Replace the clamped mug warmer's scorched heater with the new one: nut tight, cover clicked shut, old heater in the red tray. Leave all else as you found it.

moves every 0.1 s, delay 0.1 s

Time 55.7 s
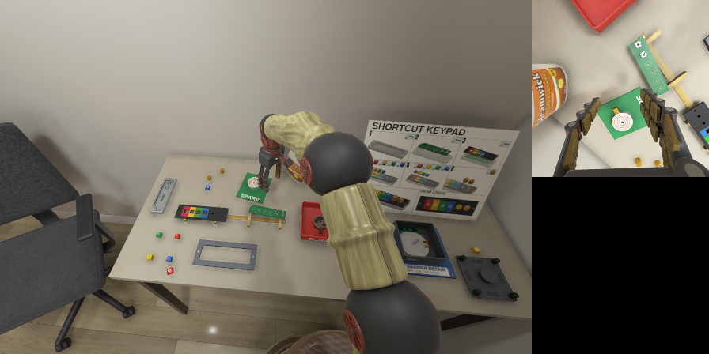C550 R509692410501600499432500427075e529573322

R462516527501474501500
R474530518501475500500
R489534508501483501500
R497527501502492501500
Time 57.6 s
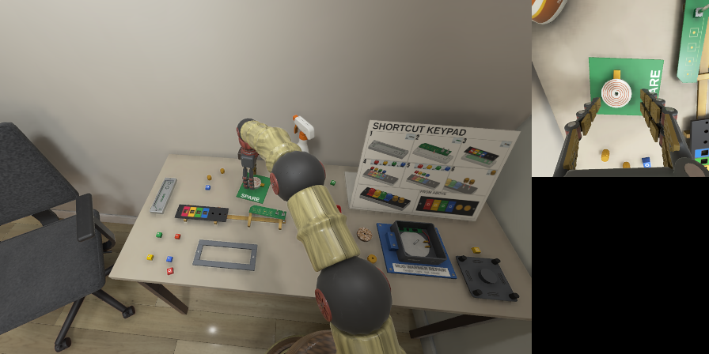C550 R489707425500600500476500403075e520594333

R511506503500507500479
R509510502500506501500
R504510500
R501507498
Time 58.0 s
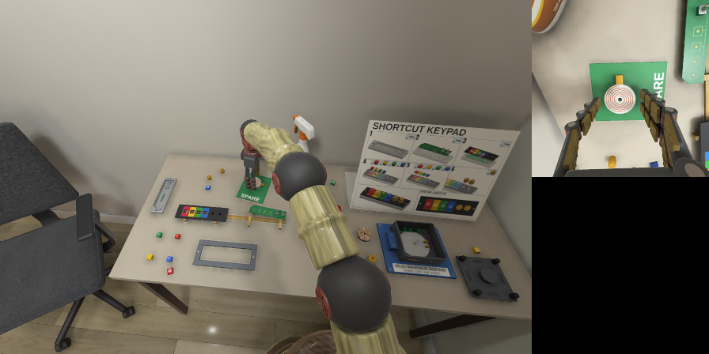C550 R492710426500600500470500405075e521596334

hold
hold
hold
hold
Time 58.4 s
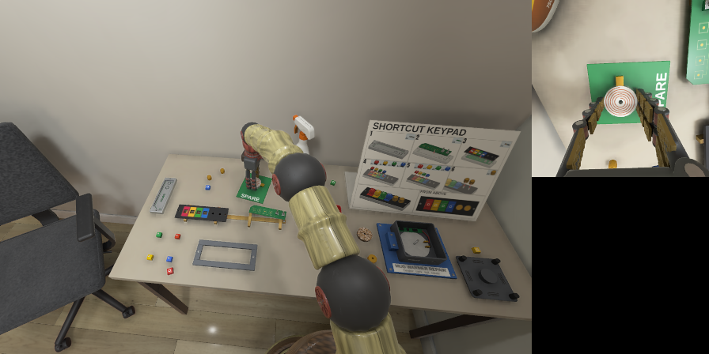C550 R492713426500600500469500405060e521597335

R501498498500500500493
R501498498500500500504
hold
hold
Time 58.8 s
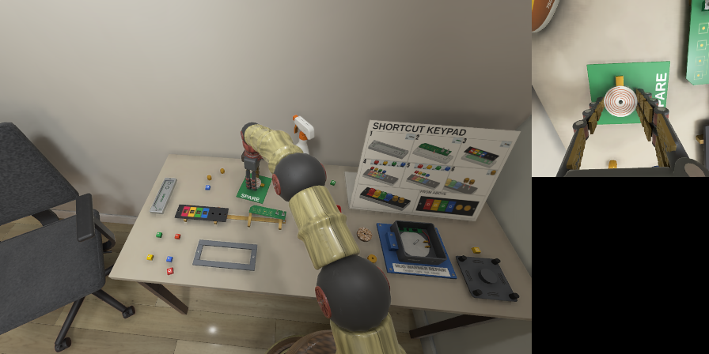C550 R492713426500600500469500405059e521597335

R501484498
R503469497500499500500
R512454494
R524452487500498500500
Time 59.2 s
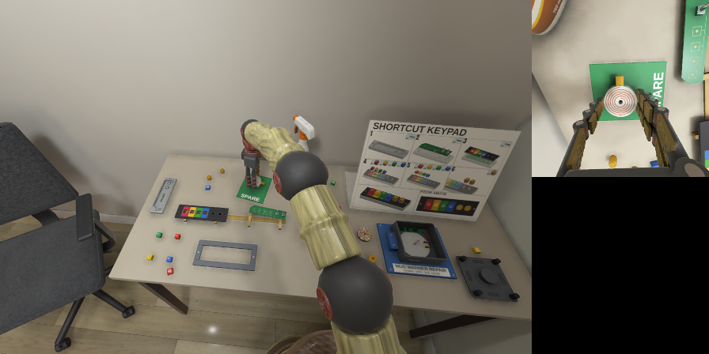C550 R492707426500600500470500405059e522593333

R539462480500498500500
R551478474500498499500
R557492472499498499500
R558496472499498500500
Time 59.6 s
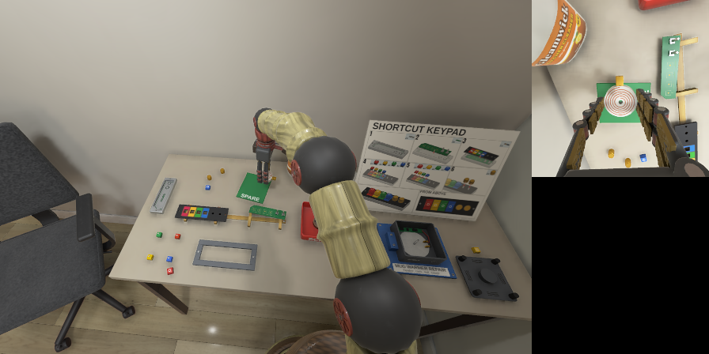C550 R507692419500600501472501404059e530576325

R559499471499498500500
R560498470
R560498470500498499500
R559498470
